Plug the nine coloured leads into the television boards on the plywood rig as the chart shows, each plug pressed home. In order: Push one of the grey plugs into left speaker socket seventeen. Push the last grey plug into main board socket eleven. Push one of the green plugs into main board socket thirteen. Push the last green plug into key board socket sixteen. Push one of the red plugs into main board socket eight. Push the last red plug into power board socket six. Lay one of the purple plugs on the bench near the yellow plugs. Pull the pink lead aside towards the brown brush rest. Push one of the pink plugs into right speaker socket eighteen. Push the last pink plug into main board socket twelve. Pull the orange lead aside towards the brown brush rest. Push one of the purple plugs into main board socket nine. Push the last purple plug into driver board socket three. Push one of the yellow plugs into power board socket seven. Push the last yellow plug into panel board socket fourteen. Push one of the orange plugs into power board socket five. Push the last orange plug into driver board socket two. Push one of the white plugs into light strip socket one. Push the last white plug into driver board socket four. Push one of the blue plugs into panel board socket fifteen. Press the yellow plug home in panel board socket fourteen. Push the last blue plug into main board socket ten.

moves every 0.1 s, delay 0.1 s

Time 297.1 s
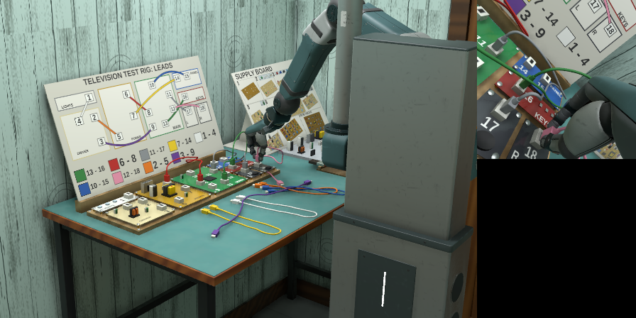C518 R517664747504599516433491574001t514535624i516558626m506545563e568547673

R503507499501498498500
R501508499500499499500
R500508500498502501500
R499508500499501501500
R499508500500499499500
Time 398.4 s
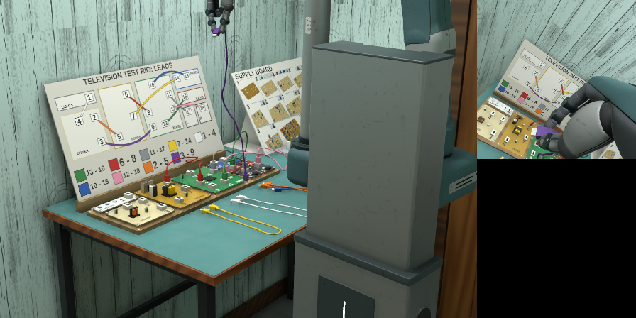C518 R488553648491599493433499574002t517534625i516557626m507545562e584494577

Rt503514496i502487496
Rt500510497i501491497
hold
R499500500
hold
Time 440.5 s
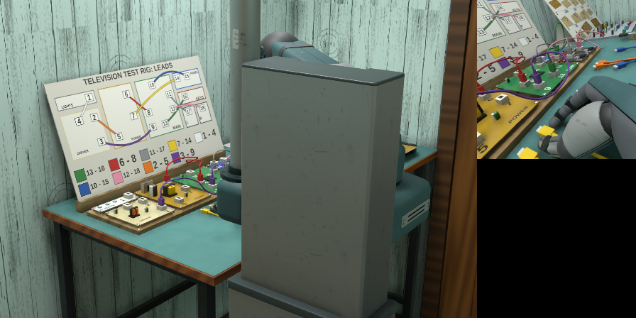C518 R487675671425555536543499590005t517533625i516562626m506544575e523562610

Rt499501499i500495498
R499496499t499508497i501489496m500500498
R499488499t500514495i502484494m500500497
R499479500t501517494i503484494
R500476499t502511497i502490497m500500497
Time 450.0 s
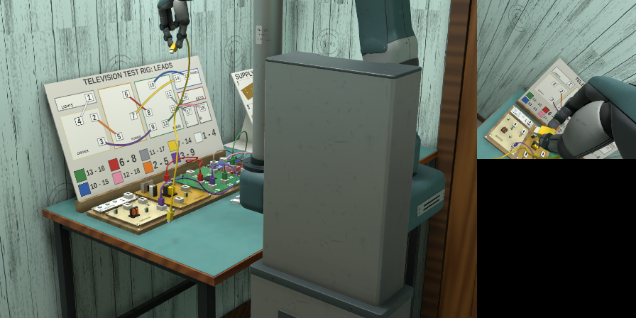C518 R465558624501600500423500564002t517535624i516559626m506545562e557494551

hold
hold
hold
hold
hold
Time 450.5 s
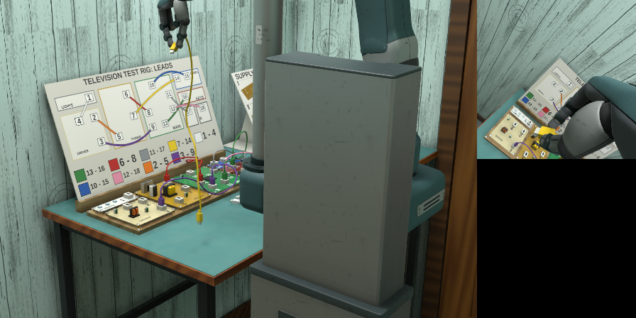C518 R465558624501600500423500564002t516535624i516559626m506545562e557494551

hold
hold
hold
hold
hold
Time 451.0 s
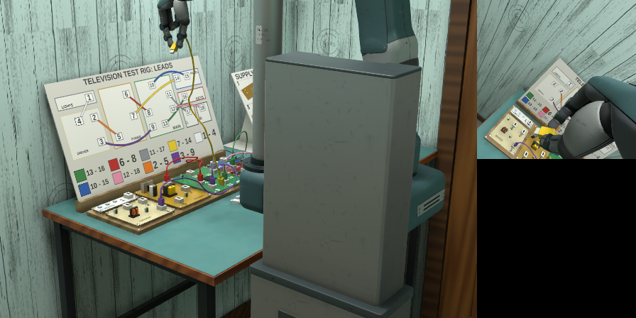C518 R465558624501600500423500564002t515535624i516559626m506545562e557494551

hold
hold
hold
hold
Rt501507498
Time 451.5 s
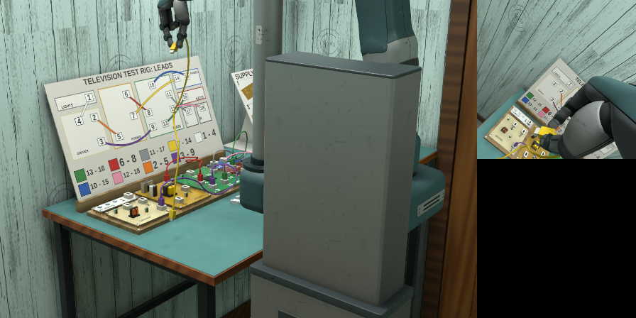C518 R465558624501600500423500564002t515535624i516559626m506545562e557494551

hold
hold
R506515508501500499500
R513531516503500498500
R519537524504500497500
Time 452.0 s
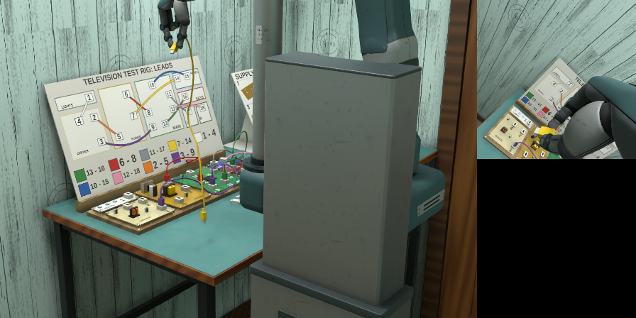C518 R467562625502600501423500564002t516535624i516559626m506545562e556494552

R523534529505500497500t501508498i501491497
R526531534506500496500t502509497i502490496
R527530538506500495500t502511497i502488496
R525531541506500495500t502513496i502487496
R522532544506500496500t501515495i502486495
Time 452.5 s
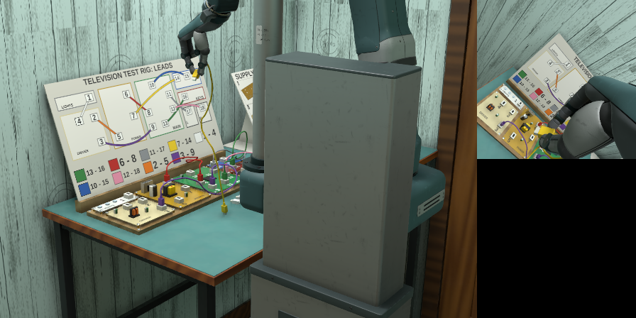C518 R479579642509599510423500564002t517535624i516559625m506545562e553495559

R517534547506500496500t502516494i503484494
R512536549505500497500
R506539548504501497500
R501540546504501499500t501515495
R495542542503502500500
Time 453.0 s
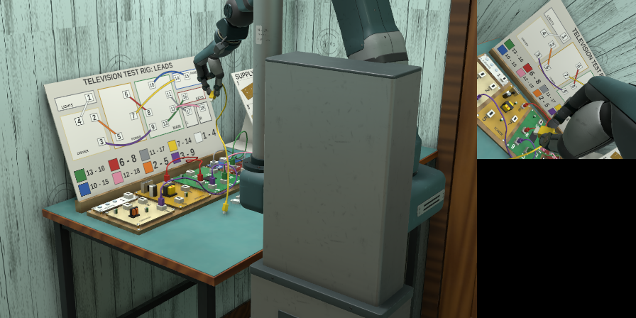C518 R485600667515597518424500564001t517536624i517559626m506545562e543503578

R490544539503502501500
R485546536502502502500
R482546532502503503500
R480547530501503504500
R479547529501503504500
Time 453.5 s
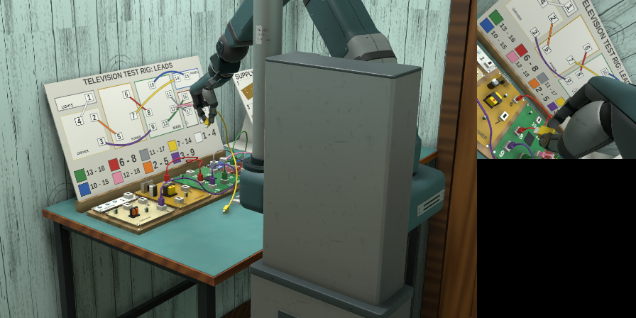C518 R479621684513597519426497567001t517535624i517559625m506545562e533520598

R479546527501503504500
R481544524501503504500
R483541518501502503500
R485539512501501503500
R487535506
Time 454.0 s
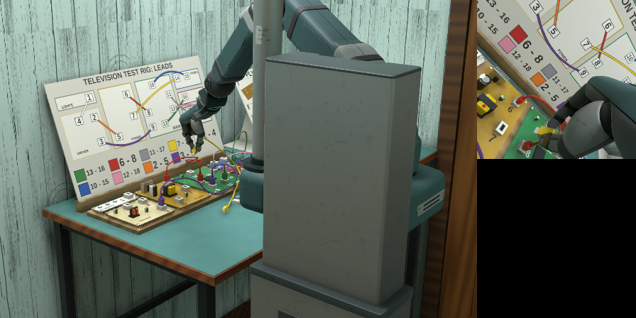C518 R470646697509598519430493571001t517535624i517559625m506545562e525541610

R489533501501499501500
R491531498
R493529497t501511496i501489496
R495519498t501506498i500493498
hold
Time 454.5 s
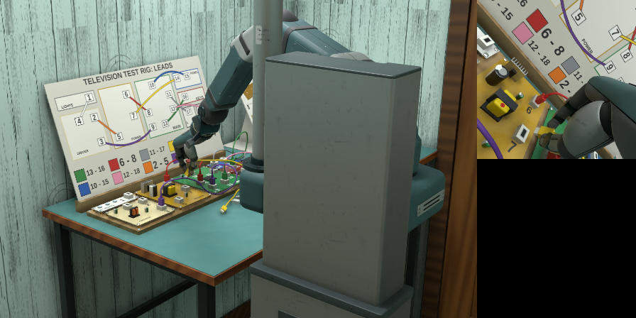C518 R466660697508598519429492570002t517535624i516559625m506545562e521553613

Rt501507498
Ri501493498
R500500500500500500500
hold
R500502499500496496500t500506498i501494498m500500501
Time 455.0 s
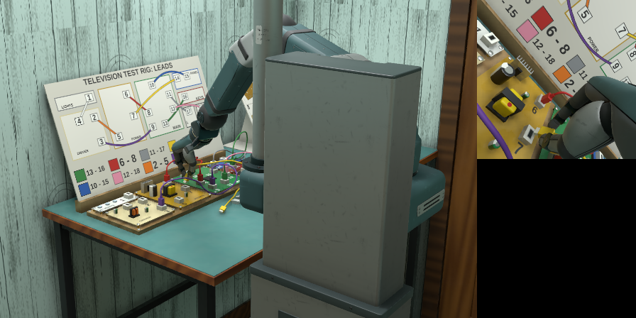C518 R466661697508598519429492570002t517535624i516559626m506545562e521553613

R500505499500492492500
R499506500500492492500m500499502
R499505502t501505499
R499504502t500505499
R499503502i500495499m500500501
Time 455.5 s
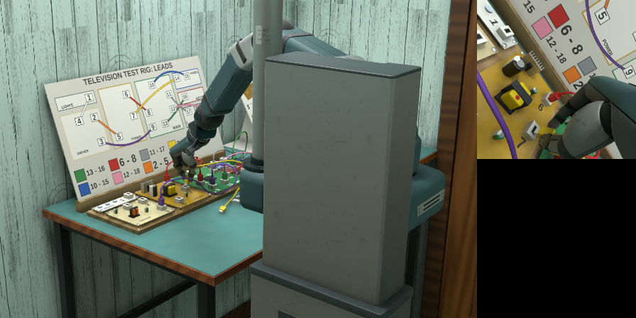C518 R466663697515597520422499563002t517534624i516559625m506544564e520556614

R499503500
R500502498m500500501
R500501496i501494498
R497500495499500500500t502506498i501493497
R496500494498501501500t502507498i502492497m500500499
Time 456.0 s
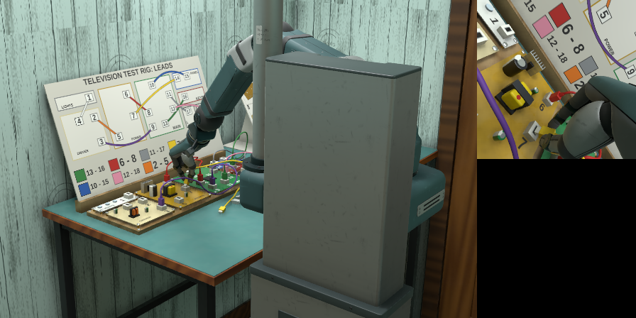C518 R465664697514597520422498563002t516535624i516560626m506544565e520556613

R496501494498502502500t502509497i501491497
R496501495497504503500m500501498
R497501496496505503500
R497500498497504502500t501506498i501494498
Rt499504499
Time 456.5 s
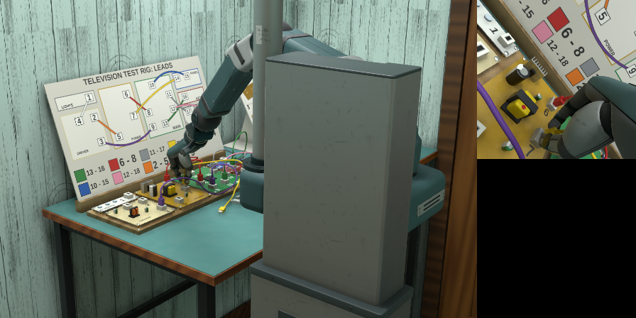C518 R463664694512598515426499568002t516535624i516559625m506545563e519556613

R500500500m500499501
R502500500i501494499m500499502
R502500500
Rm500500502
hold
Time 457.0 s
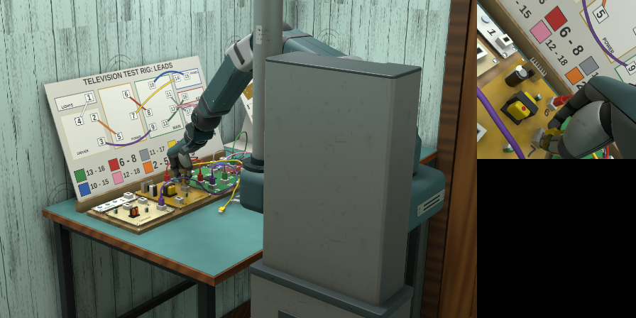C518 R463664694511598514427499568002t515534624i516559626m506544565e519556613

hold
R500501501498504502500
R500501502496507504500
R501502501499503501500t500506499i501493498
R502502499502497499500t500508498i501491497m500500499
